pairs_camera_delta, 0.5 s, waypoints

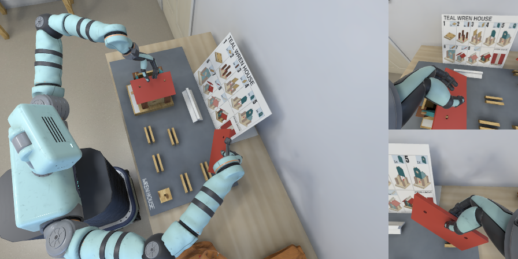R 116 87 881, -41 -25 88, 85 24 46, 4, tips 13 31 104, 21 47 106, 6 47 105. L -171 -208 933, 16 85 50, -57 49 -66, 24, tips 13 -21 105, 17 -58 105, 3 -58 106. Base. Camera 1044, 9 -38 -92

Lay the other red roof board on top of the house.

R: position x=-66 y=-19 z=-9 rotation rx=+9.1 ry=-13.4 rz=+28.4 grip=-4 thumb thumb_x=+2 thumb_y=+17 thumb_z=-7 index index_x=-2 index_y=-10 index_z=-4 middle middle_x=-1 middle_y=-8 middle_z=-4 | L: position x=+34 y=+63 z=-1 rotation rx=-28.9 ry=-16.7 rz=-4.9 grip=+2 thumb thumb_x=+0 thumb_y=+1 thumb_z=+0 index index_x=+0 index_y=-1 index_z=+0 middle middle_x=+0 middle_y=-1 middle_z=+0 | base forward=+0 left=+0 turn_left=+0.0
